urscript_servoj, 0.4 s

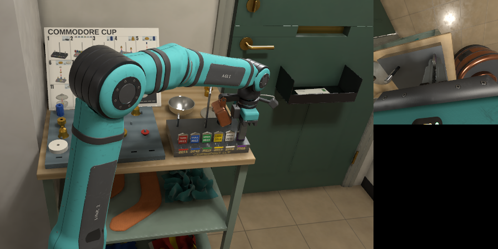R joints 41 8 103 0 69 -146, 558 -433 845, 0 -1 -100, -97 -25 0, 4. Camera -502 -244 1590, 82 0 -57, 5 -100 8
servoj([0.7159, 0.1375, 1.7945, -0.0025, 1.2019, -2.5427])
rq_move(246)

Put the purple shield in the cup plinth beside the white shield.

servoj([0.7151, 0.1396, 1.7950, -0.0025, 1.2009, -2.5333])
rq_move(201)
